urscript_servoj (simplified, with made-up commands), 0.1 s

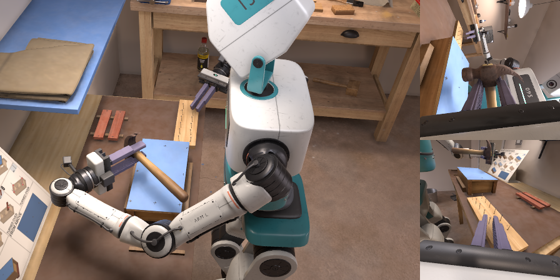R joints 133 145 -128 99 -55 92 -94, 242 -400 899, 48 81 -34, 86 -51 0, 14. L joints 52 15 -42 59 133 -110 6, 392 9 1036, -71 -70 0, -1 0 100, 31. Torso joints 370. Base. Camera 216 1003 1974, -2 -75 -66, -100 -3 6
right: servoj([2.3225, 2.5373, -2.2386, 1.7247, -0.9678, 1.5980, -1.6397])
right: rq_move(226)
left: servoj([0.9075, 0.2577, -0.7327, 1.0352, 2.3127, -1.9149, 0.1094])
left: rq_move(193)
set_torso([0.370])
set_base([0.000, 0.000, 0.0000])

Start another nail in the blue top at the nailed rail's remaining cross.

right: servoj([2.3065, 2.5206, -2.2863, 1.7306, -0.9570, 1.5455, -1.6670])
right: rq_move(225)
left: servoj([0.9078, 0.2588, -0.7324, 1.0377, 2.3145, -1.9138, 0.1107])
left: rq_move(255)
